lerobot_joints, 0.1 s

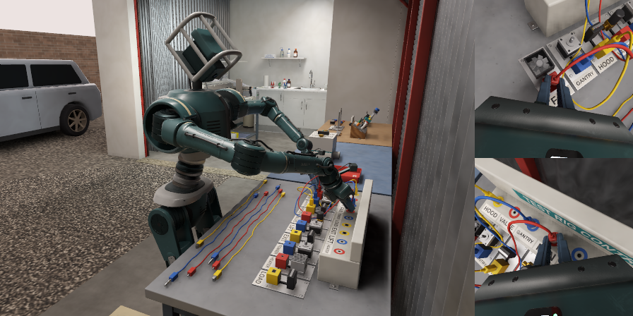R joints 80 12 -99 71 70 -40 23, 606 59 106, 43 44 -79, 71 -70 0, 14. L joints 78 81 -111 105 103 -24 -36, 444 339 56, 45 -43 -78, -70 -72 -1, 14. Torso joints 471. Base. Camera 695 -1113 603, -39 88 -28, 91 41 1
{"right_j1.pos": 80.3, "right_j2.pos": 12.3, "right_j3.pos": -99.0, "right_j4.pos": 70.9, "right_j5.pos": 70.5, "right_j6.pos": -40.0, "right_j7.pos": 22.5, "right_grip.pos": 13, "left_j1.pos": 78.5, "left_j2.pos": 80.9, "left_j3.pos": -111.2, "left_j4.pos": 105.4, "left_j5.pos": 102.9, "left_j6.pos": -23.8, "left_j7.pos": -35.6, "left_grip.pos": 13, "t1.pos": 471.3, "forward.pos": 0.0, "left.pos": 0.0, "turn_left.pos": 0.0}

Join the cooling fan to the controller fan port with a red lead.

{"right_j1.pos": 80.5, "right_j2.pos": 12.2, "right_j3.pos": -99.0, "right_j4.pos": 70.8, "right_j5.pos": 70.6, "right_j6.pos": -40.4, "right_j7.pos": 22.5, "right_grip.pos": 0, "left_j1.pos": 78.7, "left_j2.pos": 81.0, "left_j3.pos": -111.1, "left_j4.pos": 105.6, "left_j5.pos": 102.3, "left_j6.pos": -24.3, "left_j7.pos": -35.0, "left_grip.pos": 0, "t1.pos": 471.8, "forward.pos": -0.2, "left.pos": 0.0, "turn_left.pos": 0.0}
